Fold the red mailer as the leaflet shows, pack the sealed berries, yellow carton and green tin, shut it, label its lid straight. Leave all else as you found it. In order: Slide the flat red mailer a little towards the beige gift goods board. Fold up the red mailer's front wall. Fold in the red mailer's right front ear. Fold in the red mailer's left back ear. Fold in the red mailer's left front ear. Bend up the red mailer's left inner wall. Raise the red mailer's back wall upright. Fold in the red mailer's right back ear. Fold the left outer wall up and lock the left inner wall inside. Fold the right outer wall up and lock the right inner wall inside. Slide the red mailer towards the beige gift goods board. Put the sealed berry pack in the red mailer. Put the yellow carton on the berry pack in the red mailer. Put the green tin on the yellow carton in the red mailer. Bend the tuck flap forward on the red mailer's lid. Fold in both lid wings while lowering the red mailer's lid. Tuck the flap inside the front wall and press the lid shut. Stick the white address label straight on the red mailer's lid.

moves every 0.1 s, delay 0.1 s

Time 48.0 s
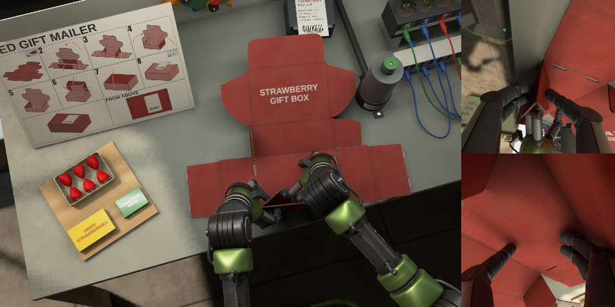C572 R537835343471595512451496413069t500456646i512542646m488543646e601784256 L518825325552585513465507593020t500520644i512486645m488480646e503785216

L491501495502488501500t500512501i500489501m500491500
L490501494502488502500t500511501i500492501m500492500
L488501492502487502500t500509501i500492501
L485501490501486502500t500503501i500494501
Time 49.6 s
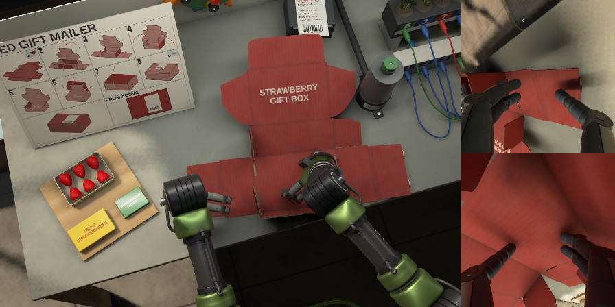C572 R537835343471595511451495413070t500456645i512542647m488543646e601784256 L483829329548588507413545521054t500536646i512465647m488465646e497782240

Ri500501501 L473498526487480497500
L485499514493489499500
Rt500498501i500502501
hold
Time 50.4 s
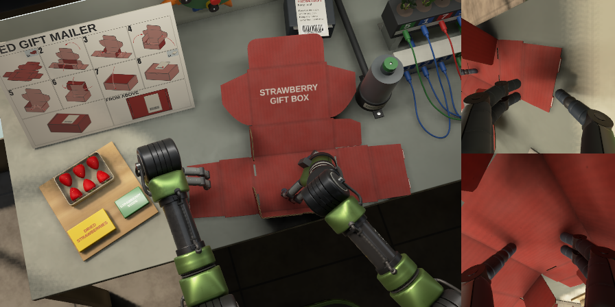C572 R537835343472595512451496413070t500456646i512543647m488543646e601784256 L473829338550587505414550490054t500536646i512465647m488465646e490775256

L504515496
Rt500497500 L503509498
L505503499
L509503500t500502500
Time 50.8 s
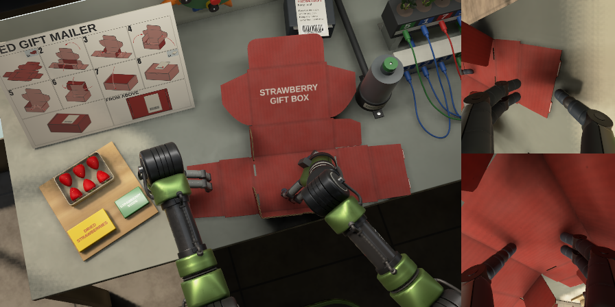C572 R537835343472595512451496413070t500456646i512543647m488543646e601784256 L474832338549587506414550489053t500535645i512465647m488465646e490776255

Rt500497501 L511503501t500503501
L512503501
Ri500503501 Lt500504501
L506502500t500504501
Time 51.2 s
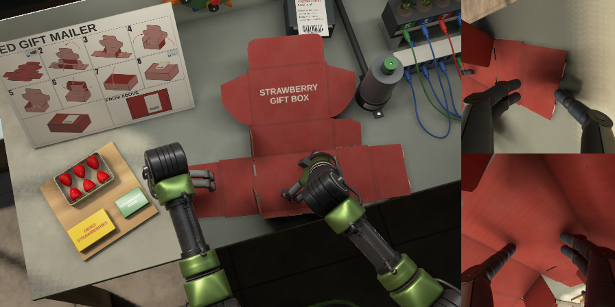C572 R537835343471595512451496413070t500456646i512542647m488543646e601784256 L476832338549587507414549489053t500535645i512465647m488465646e491776255

L504498500
L504492500500500498500
L505483500500499497500
L506475501501498495500
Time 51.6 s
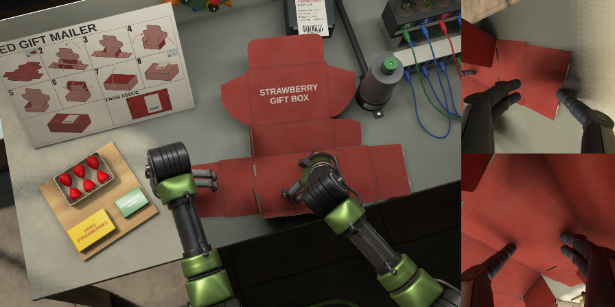C572 R537835343472595512451496413070t500456646i512543647m488543646e601784256 L478831338549587506414549489057t500539646i512465647m488465646e492777255

L509471501501496494500t500498500
L513471502501495493500t500496499
Rt500496500i500503501 L518474503501493492500t500494499
L522477503501493491500t500491499
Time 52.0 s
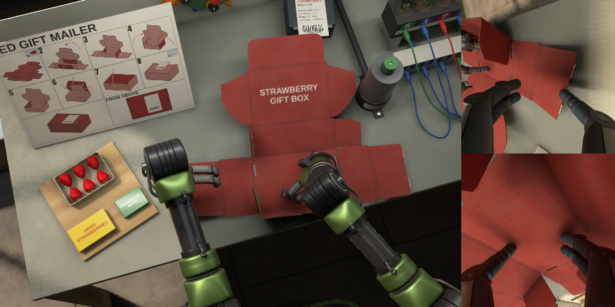C572 R537835343472595512451496413070t500456646i512543647m488543646e601784256 L480823338553584509417554486062t500544646i512465647m488465646e491776255

L527481504502492489500t500490499
Ri500504501 L531486504503492487500t500487499
L534493504503492486500t500487500
Ri500505501 L535500503503493487500t500494501i500503500m500503501
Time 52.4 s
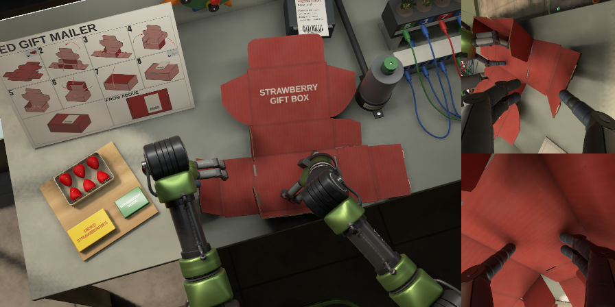C572 R537835343472595512451496413070t500455645i512541646m488543646e601784256 L485814339559579516423561480057t500539644i512465647m488465646e492777254

Rt500498500i500506501 L528505502502495490500t500501502
L521507500502497493500t500500501i500507499m500507499
L515509498t500495499i500512498m500511498
Rt500497501i500505501 L513510496501500496500t500504502i500503500m500504500
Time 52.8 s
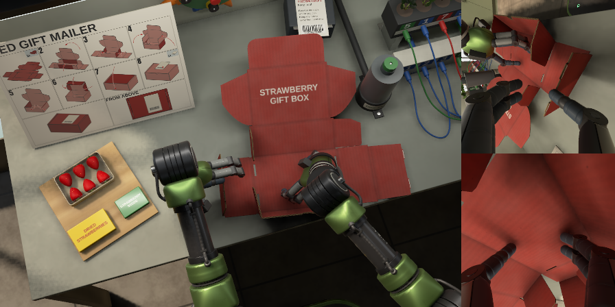C572 R537835343471595512451496413070t500456645i512543646m488543646e601784256 L495814340566572522432569478040t500525643i512468646m488468647e494778251

L511510495501500497500t500503502
L511512494501500497500t500505503i500501501m500501501
Rt500496501 L509514494501500497500t500502502i500503500
L507516495501501497500t500498500i500507499m500507499
